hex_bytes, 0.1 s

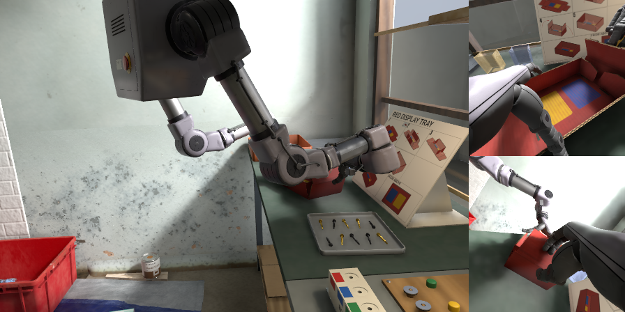R 297 360 1105, -25 80 55, -32 -60 73, 40, tips 15 19 124, 23 74 125, 5 74 126, -11 41 66, -27 38 60. L 214 401 1289, 11 89 -44, -97 1 -23, 96, tips 15 38 106, 29 -132 104, 5 -133 105, -19 -133 101, -45 -127 79. Base. Camera 450, -1 25 97, 100 5 0

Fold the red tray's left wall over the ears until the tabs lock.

80385B89D7D28078019728008008008007F38048007F37FF800800800800800800800800800800800800000800800800800800800800800800800800800800800800800800800
